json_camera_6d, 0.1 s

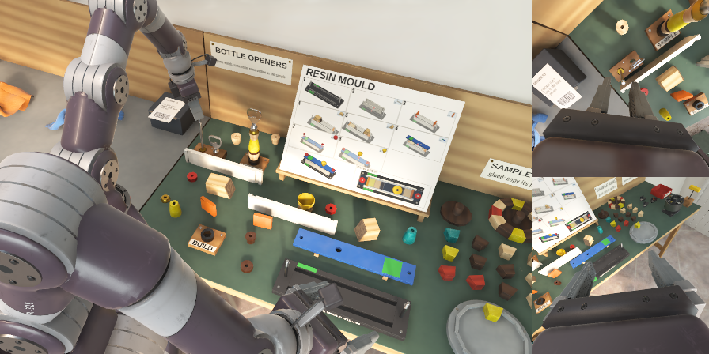R 119 212 658, 67 4 75, 60 56 -57, 94. L -203 -194 1253, 16 63 76, 36 68 -64, 34. Base. Camera 961, 2 -68 -73
{"right": {"position": [0.119, 0.212, 0.658], "rotation": [0.440, -0.826, -0.352, 0.604, 0.562, -0.565], "gripper": 0.094}, "left": {"position": [-0.203, -0.194, 1.253], "rotation": [0.919, -0.376, 0.118, 0.361, 0.682, -0.636], "gripper": 0.034}, "base": [0.000, 0.000, 0.000]}

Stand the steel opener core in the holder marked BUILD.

{"right": {"position": [0.119, 0.211, 0.658], "rotation": [0.439, -0.826, -0.353, 0.603, 0.563, -0.565], "gripper": 0.094}, "left": {"position": [-0.202, -0.171, 1.268], "rotation": [0.919, -0.375, 0.118, 0.360, 0.682, -0.637], "gripper": 0.034}, "base": [0.000, 0.000, 0.000]}
